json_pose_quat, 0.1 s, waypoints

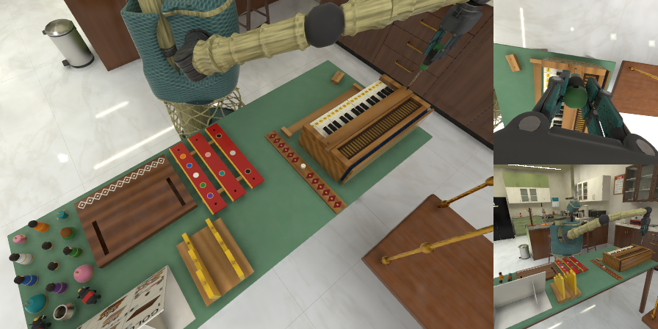R 969 -69 319, 0 0 -100, 65 -76 0, 30. Base. Camera 481 -998 890, -12 47 -87, 97 23 -1
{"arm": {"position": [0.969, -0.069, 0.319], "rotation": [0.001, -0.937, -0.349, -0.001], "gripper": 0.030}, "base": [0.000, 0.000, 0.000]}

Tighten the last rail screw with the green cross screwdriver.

{"arm": {"position": [0.971, -0.070, 0.317], "rotation": [0.001, -0.999, -0.033, 0.001], "gripper": 0.000}, "base": [0.000, 0.000, -0.001]}
